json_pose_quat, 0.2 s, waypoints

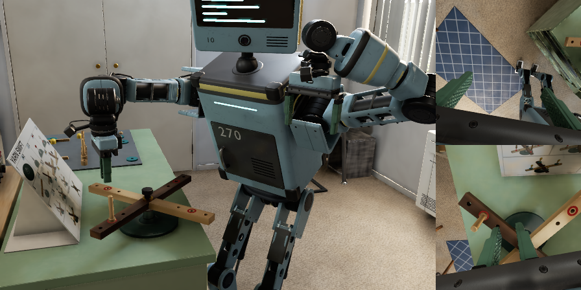R 582 -115 190, 2 0 -100, -41 -91 0, 24. L 320 351 368, 0 -1 -100, 0 -100 1, 110. Base. Camera 1241 805 643, -74 -59 -31, -63 78 1
{"right": {"position": [0.582, -0.115, 0.190], "rotation": [0.001, -0.977, 0.212, -0.008], "gripper": 0.024}, "left": {"position": [0.320, 0.351, 0.368], "rotation": [0.004, 1.000, -0.001, 0.001], "gripper": 0.110}, "base": [0.000, 0.000, 0.000]}

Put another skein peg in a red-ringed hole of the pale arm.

{"right": {"position": [0.556, -0.163, 0.186], "rotation": [0.003, -0.979, 0.206, -0.003]}}
